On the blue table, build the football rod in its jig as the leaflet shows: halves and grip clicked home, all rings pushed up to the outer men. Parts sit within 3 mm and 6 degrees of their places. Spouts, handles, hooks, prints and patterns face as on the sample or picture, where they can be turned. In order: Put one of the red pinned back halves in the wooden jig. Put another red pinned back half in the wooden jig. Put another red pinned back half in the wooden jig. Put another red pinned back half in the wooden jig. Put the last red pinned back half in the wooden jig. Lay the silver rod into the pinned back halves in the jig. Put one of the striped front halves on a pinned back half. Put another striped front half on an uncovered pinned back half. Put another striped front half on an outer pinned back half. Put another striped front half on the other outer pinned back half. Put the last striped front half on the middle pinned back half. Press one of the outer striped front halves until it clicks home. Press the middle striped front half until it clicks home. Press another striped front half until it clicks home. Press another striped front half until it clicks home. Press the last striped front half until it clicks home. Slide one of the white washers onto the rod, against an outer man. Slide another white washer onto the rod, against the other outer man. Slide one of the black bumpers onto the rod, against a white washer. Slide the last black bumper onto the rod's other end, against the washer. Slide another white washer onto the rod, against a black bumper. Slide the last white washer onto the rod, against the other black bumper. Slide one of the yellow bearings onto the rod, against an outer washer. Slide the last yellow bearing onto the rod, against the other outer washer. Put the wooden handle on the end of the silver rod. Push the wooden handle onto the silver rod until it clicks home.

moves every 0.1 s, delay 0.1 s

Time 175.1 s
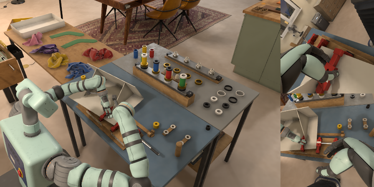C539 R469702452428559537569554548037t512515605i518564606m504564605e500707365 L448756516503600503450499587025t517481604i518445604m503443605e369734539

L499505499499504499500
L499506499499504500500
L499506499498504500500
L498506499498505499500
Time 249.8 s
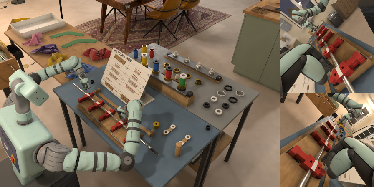C539 R472747497491599510432487572000t518537567i515539604m505537562e483735411 L409747564510599490432514572000t518463568i515461604m505463563e325725562

R499488499 L499489499
hold
hold
hold
Lt499500501i499496501
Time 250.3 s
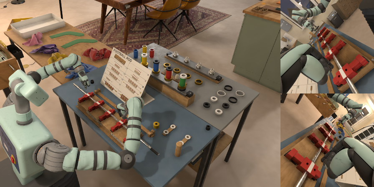C539 R472744497491599510432487573000t518537567i515539604m505537562e484732412 L409744564510599490432514572000t518463568i515461604m505463563e326722562

Lt499502514i498485503
Lt497516532i497467503
Lt496536535i497457500
Lt496545522i500462497
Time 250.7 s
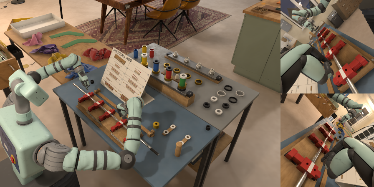C539 R472744497491599510432487572000t518537567i515539604m505537562e484732412 L409744564510599490432514572003t516468590i512442608m505463563e326723562

Lt498534507
Lt499518498i501489497
Lt500507498
hold
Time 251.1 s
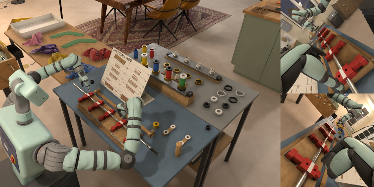C539 R472744497491599510432487572000t518537567i515539604m505537562e483732412 L409744564510599490432514572058t513508604i513412604m505463563e326723562

Ri500502501
Rt500501508i498511503
Rt498490527i497527504
Rt496468536i498540500
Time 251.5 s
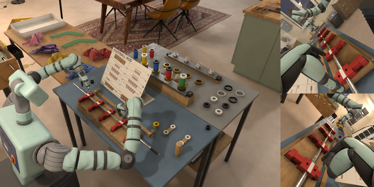C539 R472744497491599510432487572000t518538572i514546606m505537562e483732412 L409744564510599490432514572060t513510603i513411604m505463563e326723562

Rt496454527i500538497
Rt497463512
Rt499478500i501512497
Rt499490498
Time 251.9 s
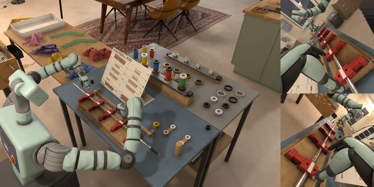C539 R472744497491599510432487572053t513496605i513587605m505537562e483732412 L409744564510599490432514572060t513510603i513411604m505463563e326723562

hold
B500499500
Rt500499500 B501494500
L500498498 B504483500
